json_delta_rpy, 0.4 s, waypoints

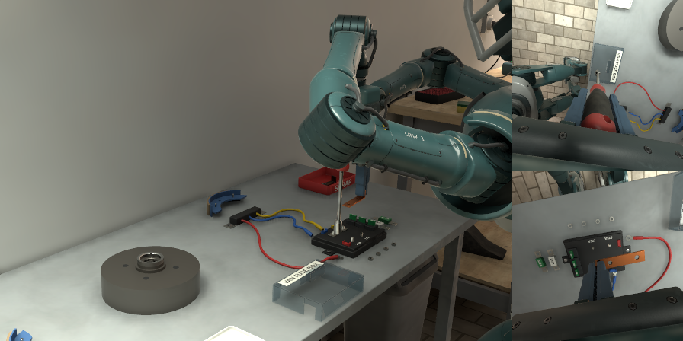R 377 -21 140, 0 0 -100, 0 100 0, 2. L 292 243 311, 0 1 -100, 99 -12 0, 34. Base. Camera -256 1289 652, 55 -78 -31, -81 -58 2

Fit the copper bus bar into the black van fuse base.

{"right": {"position": {"x": -0.4, "y": 1.2, "z": 0.3}, "rotation": {"roll": -0.1, "pitch": 0.0, "yaw": 0.0}, "grip": 0.00}, "left": {"position": {"x": -0.6, "y": 1.4, "z": 0.3}, "rotation": {"roll": -0.1, "pitch": -0.1, "yaw": 0.0}, "grip": 0.00}, "base": {"forward": -2.3, "left": -9.0, "turn_left": -3.9}}
